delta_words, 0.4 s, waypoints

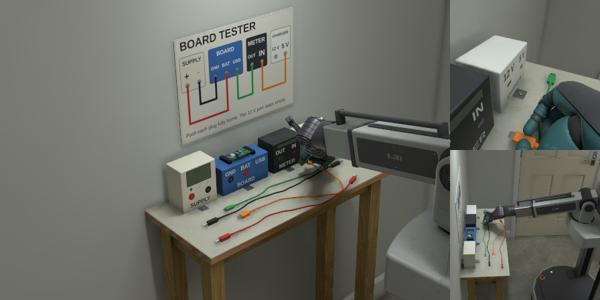R 200 1014 1866, -37 86 36, 77 7 64, 0, tips 18 37 104, 19 58 104, 6 34 78, -8 30 71, -17 31 63. Base. Camera 1041, -2 46 89, 100 4 0

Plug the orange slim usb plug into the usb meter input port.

R left 14 down 4 away 4 tipaway 0t501511493i502490494m501499496r500500496l501500497 B500500500
